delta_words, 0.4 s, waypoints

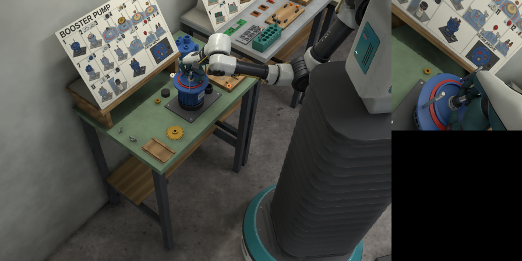R -17 989 1062, 0 100 0, -78 0 63, 16, tips 17 24 107, 17 66 108, 7 44 66, -10 41 58, -21 41 52. Base. Camera 1898, 0 77 63, 100 0 0

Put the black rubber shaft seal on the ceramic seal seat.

R left 1 up 14 away 1 tipaway 0 open 4t499500500i499507499m500500508r500499506l500498505 B500500500
